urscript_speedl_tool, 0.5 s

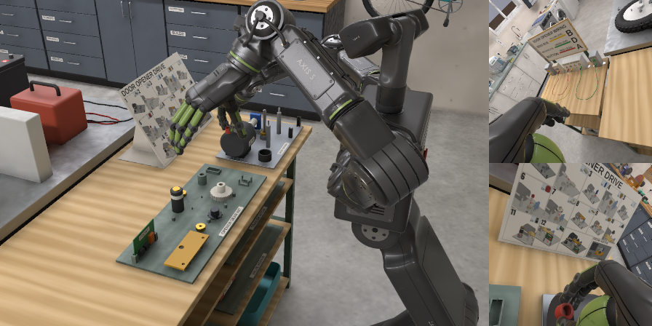R -63 792 1570, -1 100 -1, -62 0 79, 14, tips 15 31 124, 24 59 125, 6 60 125, -10 43 56, -22 42 51. L -65 432 817, 0 100 -1, 95 0 30, 96, tips 15 12 123, 21 -106 124, 4 -106 125, -13 -107 122, -28 -104 102. Base. Camera 939, -1 51 86, 100 1 0

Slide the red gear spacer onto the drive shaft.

speedl(in_tool([-0.211, 0.070, -0.072, -0.02, 0.00, 1.17]), a=5) # right
rq_move(255) # right
set_thumb([0.000, 0.000, 0.000]) # right
set_index([0.000, 0.000, 0.000]) # right
set_middle([0.000, 0.000, 0.000]) # right
set_ring([0.000, 0.000, 0.000]) # right
set_little([0.000, 0.000, 0.000]) # right
speedl(in_tool([0.000, 0.001, 0.000, 0.00, 0.00, 0.00]), a=5) # left
rq_move(0) # left
set_thumb([0.000, 0.000, 0.000]) # left
set_index([0.000, 0.000, 0.000]) # left
set_middle([0.000, 0.000, 0.000]) # left
set_ring([0.000, 0.000, 0.000]) # left
set_little([0.000, 0.000, 0.000]) # left
set_base([0.000, 0.000, 0.000])
